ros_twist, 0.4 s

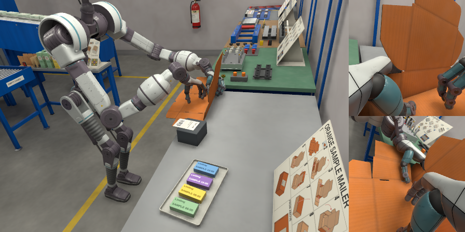R 655 101 839, 1 1 -100, 62 79 2, 68, tips 21 13 153, 30 102 155, 6 103 154. L 740 223 822, -3 -75 -66, -95 22 -20, 34, tips 26 -34 151, 30 -88 154, 6 -89 153. Base. Camera 1089 -1250 1565, -34 79 -51, 93 34 -10

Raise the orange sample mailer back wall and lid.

right_twist: {linear: {x: -0.208, y: -0.009, z: 0.020}, angular: {x: 0.31, y: -0.18, z: 0.28}}
right_gripper: {position: 0.046}
right_thumb: {thumb_x: 0.000, thumb_y: 0.024, thumb_z: 0.000}
right_index: {index_x: 0.000, index_y: -0.022, index_z: 0.000}
right_middle: {middle_x: 0.000, middle_y: -0.024, middle_z: 0.000}
left_twist: {linear: {x: 0.003, y: 0.002, z: 0.009}, angular: {x: 0.01, y: -0.21, z: 0.01}}
left_gripper: {position: 0.038}
left_thumb: {thumb_x: -0.001, thumb_y: 0.021, thumb_z: 0.004}
left_index: {index_x: 0.000, index_y: -0.010, index_z: 0.005}
left_middle: {middle_x: -0.001, middle_y: 0.001, middle_z: 0.003}
cmd_vel: {linear: {x: 0.000, y: 0.000}, angular: {z: 0.000}}
